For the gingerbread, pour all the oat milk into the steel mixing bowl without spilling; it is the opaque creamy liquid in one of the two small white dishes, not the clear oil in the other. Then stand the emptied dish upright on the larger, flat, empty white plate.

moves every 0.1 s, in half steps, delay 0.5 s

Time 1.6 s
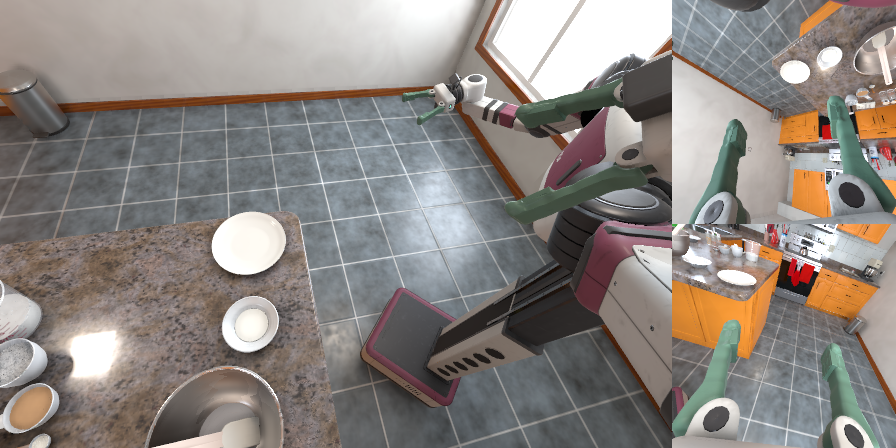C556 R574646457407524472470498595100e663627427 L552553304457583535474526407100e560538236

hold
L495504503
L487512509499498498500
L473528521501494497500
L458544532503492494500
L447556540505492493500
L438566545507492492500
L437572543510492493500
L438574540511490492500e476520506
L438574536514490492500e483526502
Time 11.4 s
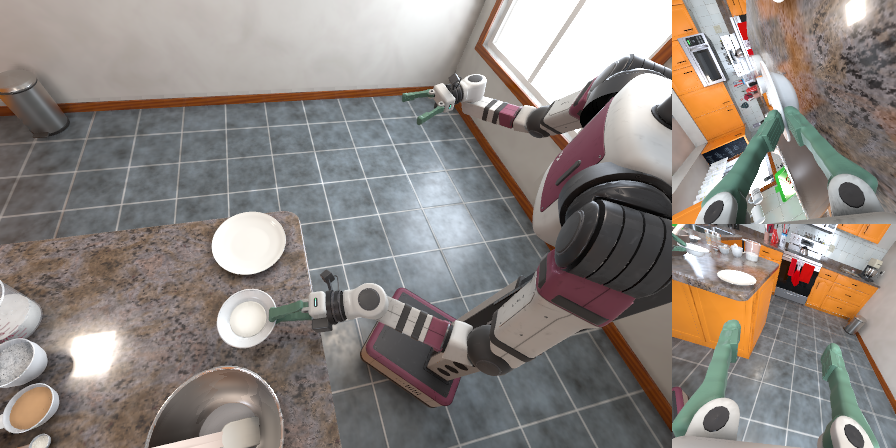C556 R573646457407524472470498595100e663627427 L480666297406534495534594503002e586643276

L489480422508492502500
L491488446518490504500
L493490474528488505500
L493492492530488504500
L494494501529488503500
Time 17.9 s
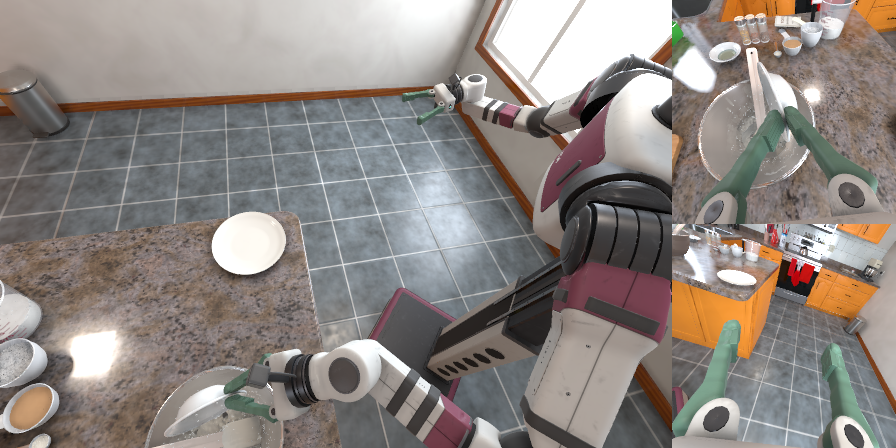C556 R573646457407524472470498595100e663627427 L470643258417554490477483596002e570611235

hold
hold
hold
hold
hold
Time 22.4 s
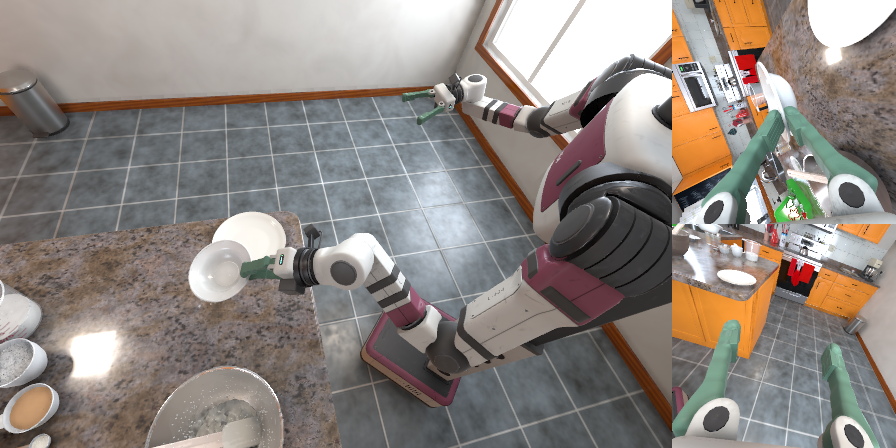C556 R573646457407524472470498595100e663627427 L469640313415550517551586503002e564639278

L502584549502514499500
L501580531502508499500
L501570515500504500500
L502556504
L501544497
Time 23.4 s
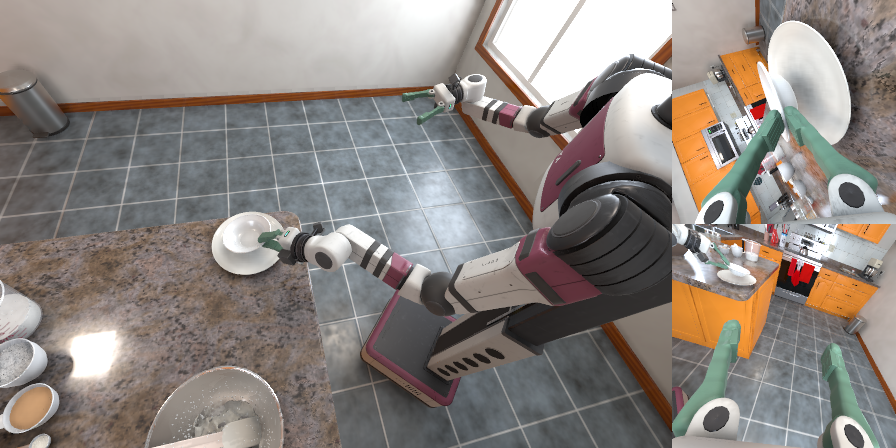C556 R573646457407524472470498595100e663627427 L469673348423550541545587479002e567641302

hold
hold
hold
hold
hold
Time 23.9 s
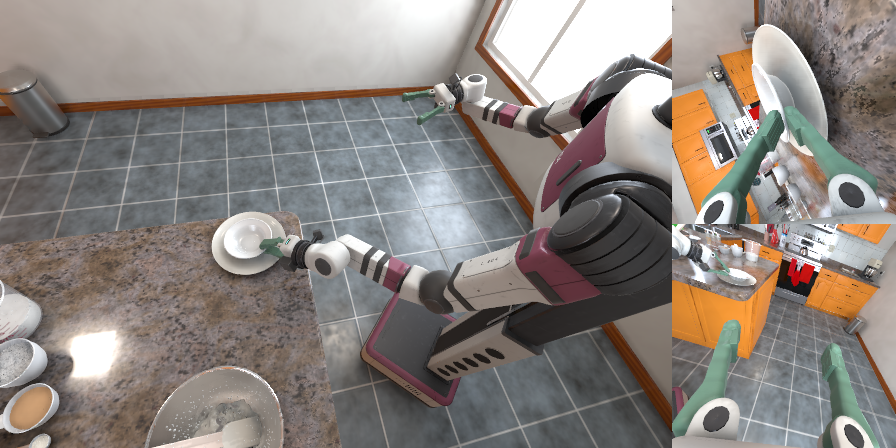C556 R574646457407524472470498595100e663627427 L469681347423549541545587479002e566640303

hold
hold
hold
hold
hold
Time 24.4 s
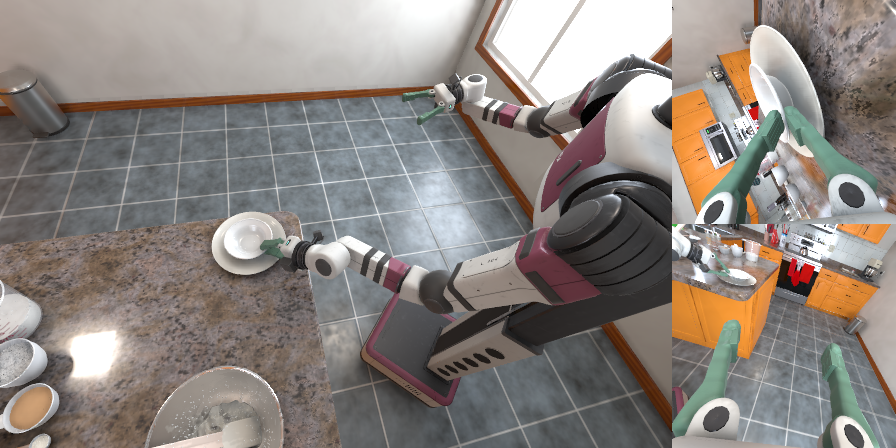C556 R574646457407524472470498595100e663627427 L469681347423549541545587479002e566640303

hold
hold
hold
hold
hold
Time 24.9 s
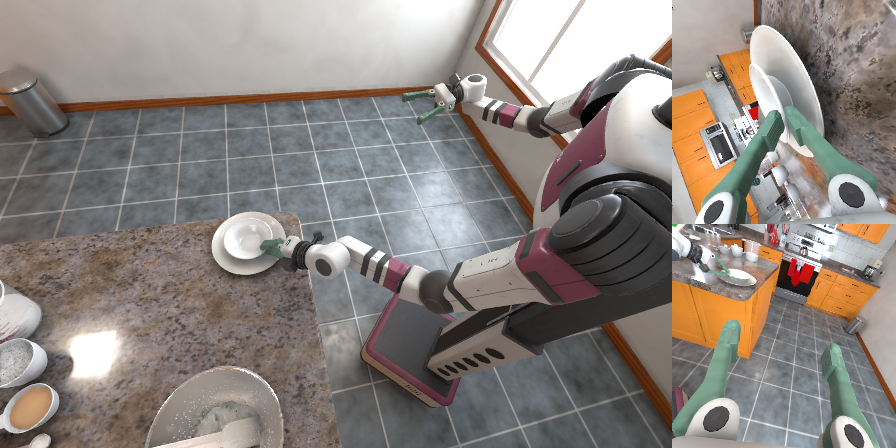C556 R574646457407524472470498595100e663627427 L469681347423549541545587479002e566640303

hold
hold
hold
hold
hold
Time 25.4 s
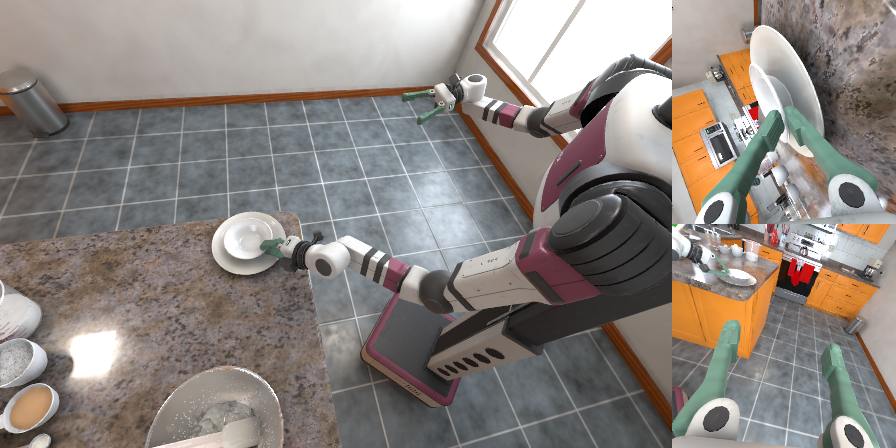C556 R574646457407524472470498595100e663627427 L469681347423549541545587479002e566640303

hold
hold
hold
hold
hold
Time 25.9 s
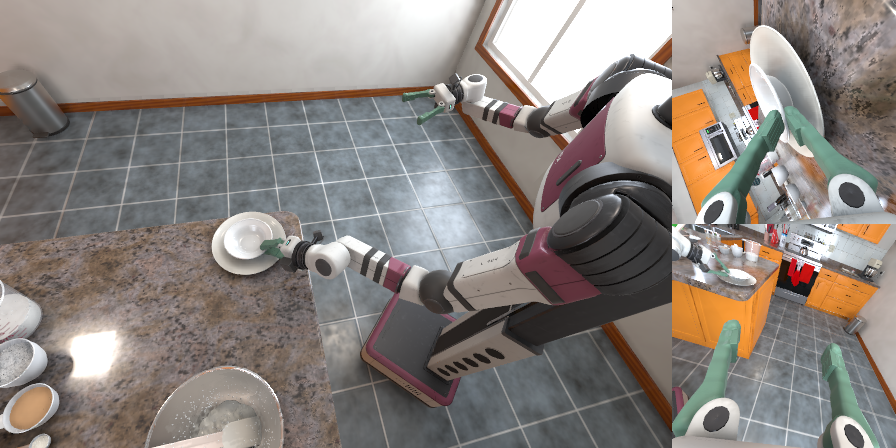C556 R574646457407524472470498595100e663627427 L469681347423549541545587479002e566640303

hold
hold
hold
hold
hold
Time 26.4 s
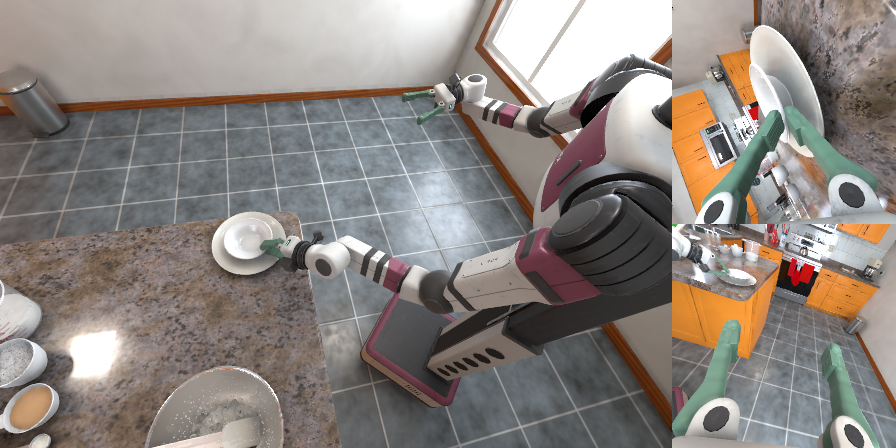C556 R574646457407524472470498595100e663627427 L469681347423550541545587479002e566640303

hold
hold
hold
hold
hold
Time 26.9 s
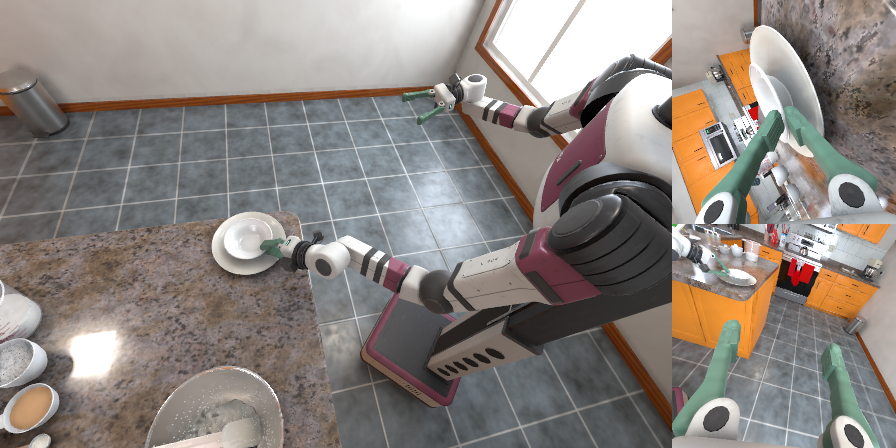C556 R574646457407524472470498595100e663627427 L469681347423550541545587479002e566640303

hold
hold
hold
hold
hold
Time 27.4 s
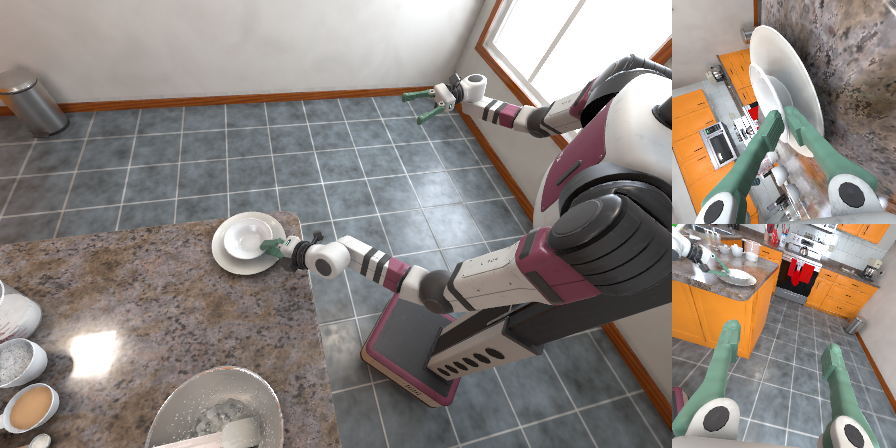C556 R574646457407524472470498595100e663627427 L469681347423550541545587479002e566640303

hold
hold
hold
hold
hold
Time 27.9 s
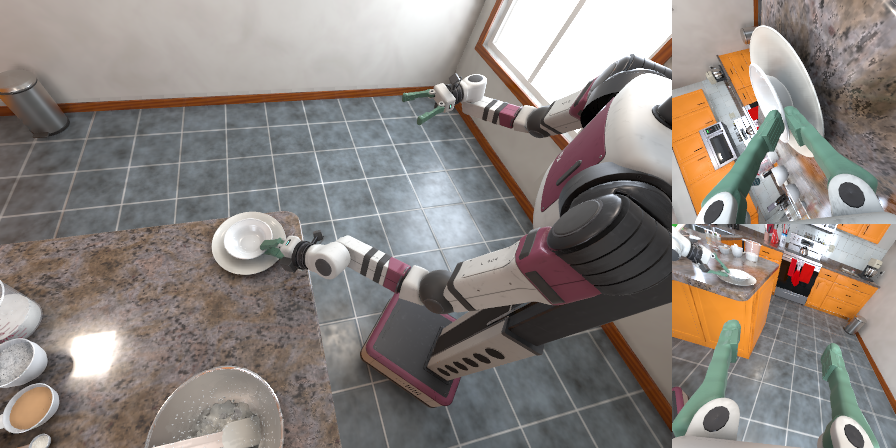C556 R574646457407524472470498595100e663627427 L469681347423550541545587479002e566640303

hold
hold
hold
hold
hold
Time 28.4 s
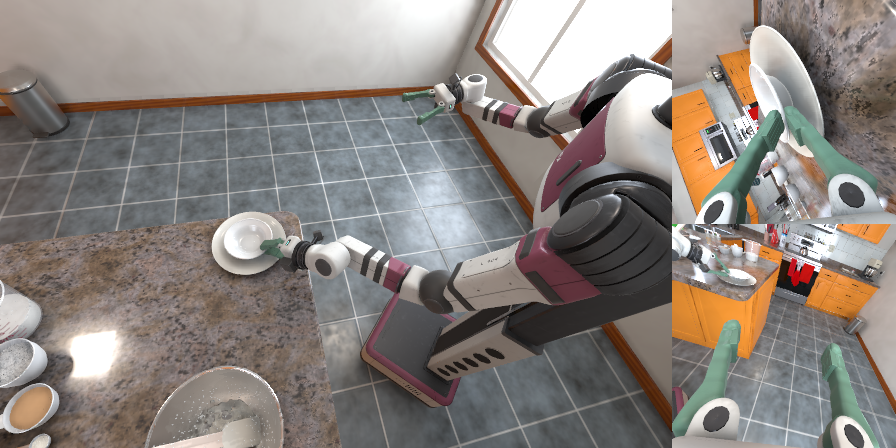C556 R574646457407524472470498595100e663627427 L469681347423550541545587479002e566640303

hold
hold
hold
hold
L500502500499500498512
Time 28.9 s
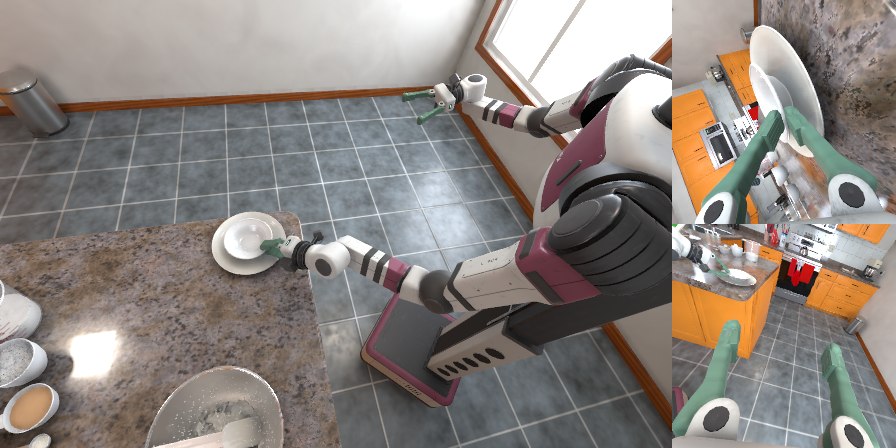C556 R574646457407524472470498595100e663627427 L469681347423550541545587479002e566640303

hold
hold
L498500501
hold
hold
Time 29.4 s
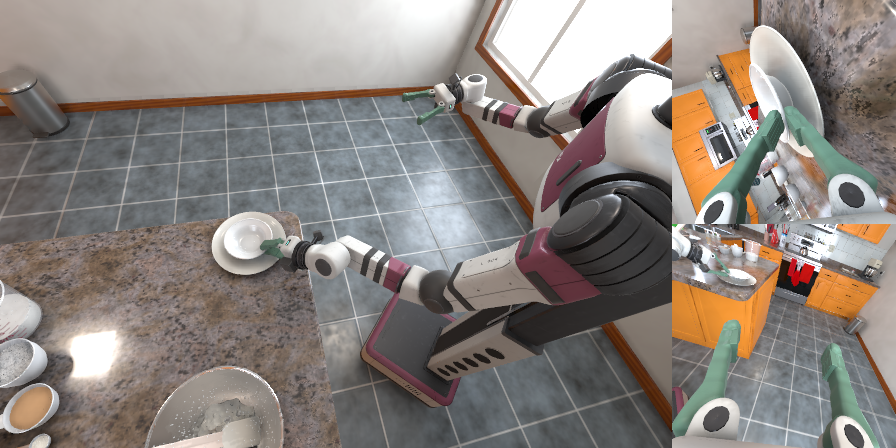C556 R574646457407524472470498595100e663627427 L469681347423550541545587479002e566640303

hold
L506494494
L513490491500500500504
L525482487
L536470483500500500525
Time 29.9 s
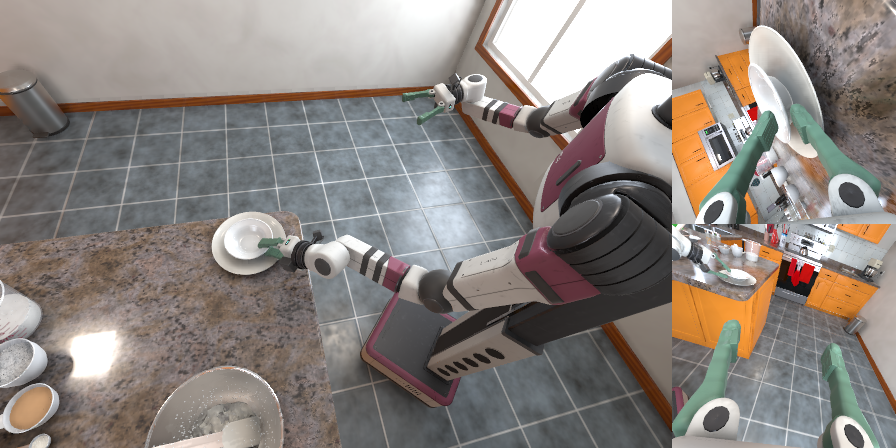C556 R574646457407524472470498595100e663627427 L469681347424550540546586479018e566640303

L546456475
L549440473501500502540
L542430477501500502537
L532428483
L518442490
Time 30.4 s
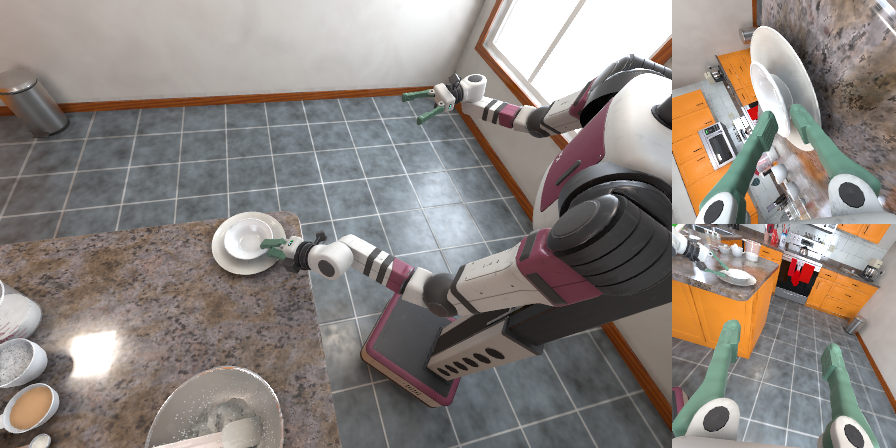C556 R573646457407524472470498595100e663627427 L472679346424550540546586479018e570641301

L507462496
L502480499
hold
hold
hold
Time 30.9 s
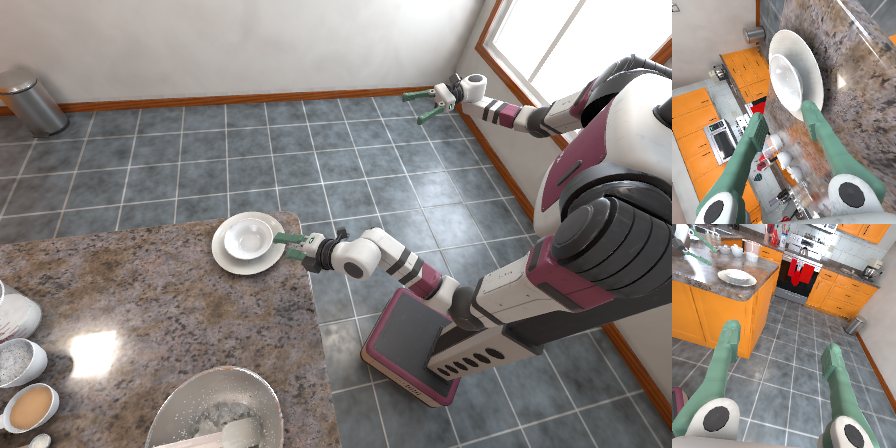C556 R574646457407524471470498595100e663627427 L483665340423550540545587479044e582644296

hold
hold
hold
hold
hold
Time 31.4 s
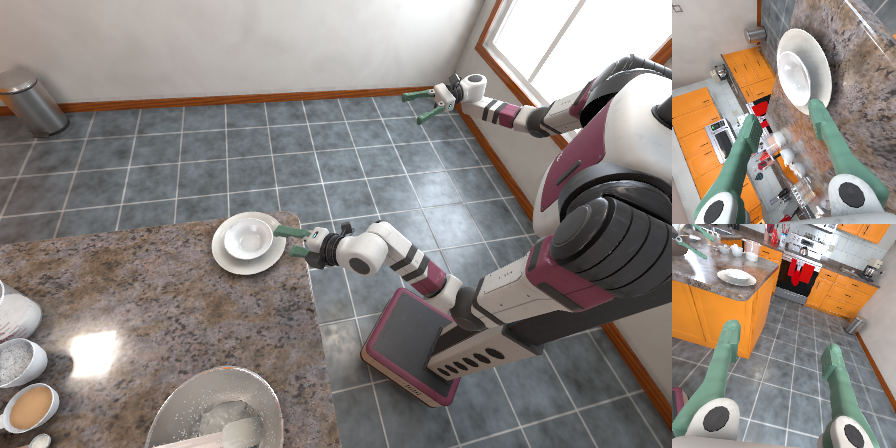C556 R574646457407524472470498595100e663627427 L485657339423550540545587479060e582644296

hold
hold
hold
hold
hold
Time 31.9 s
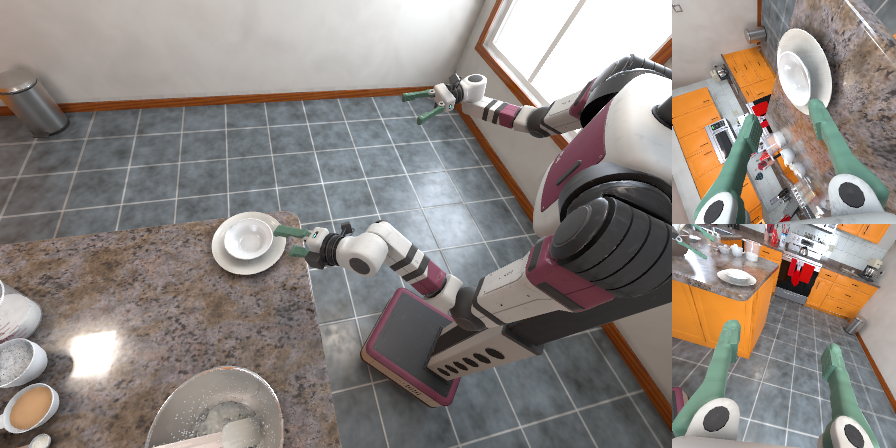C556 R574646457407524472470498595100e663627427 L485657339423550540545587479060e582644296

hold
hold
hold
hold
hold
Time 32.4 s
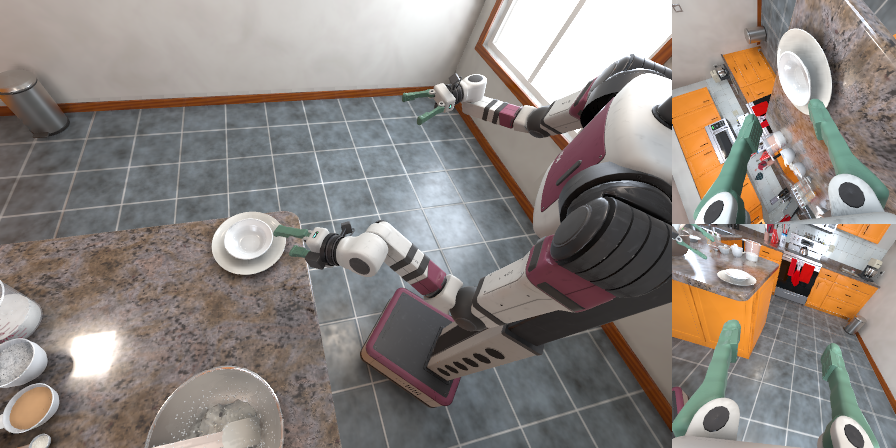C556 R574646457407524472470498595100e663627427 L485657339423550540545587479060e582644296

hold
hold
hold
hold
hold
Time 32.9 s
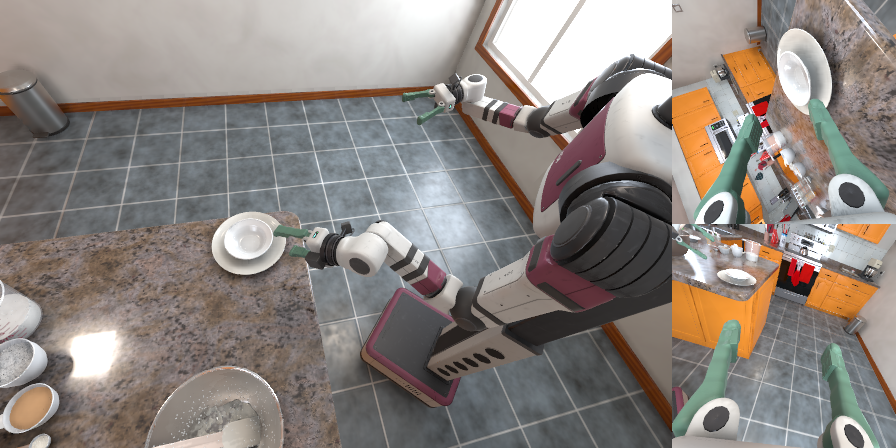C556 R574646457407524472470498595100e663627427 L485657339423550540545587479060e582644296

hold
hold
hold
hold
hold
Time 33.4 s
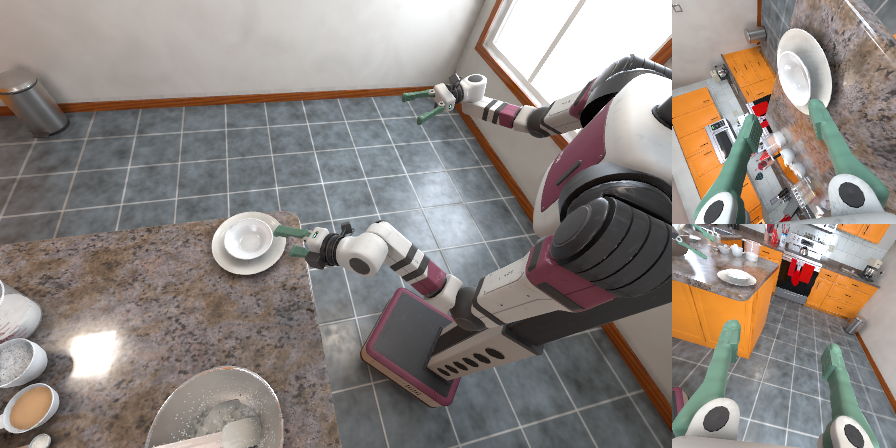C556 R574646457407524472470498595100e663627427 L485657339423550540545587479060e582644296

hold
hold
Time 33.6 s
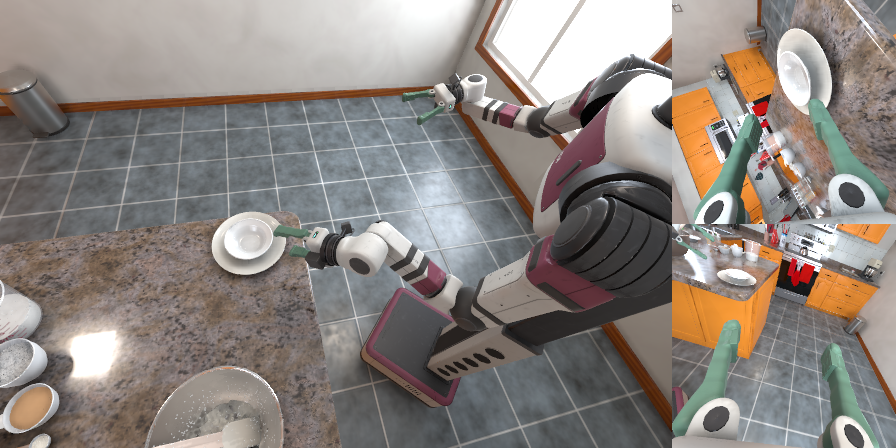C556 R574646457407524472470498595100e663627427 L485657339423550540545587479060e582644296

hold
hold
hold
hold
hold
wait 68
done
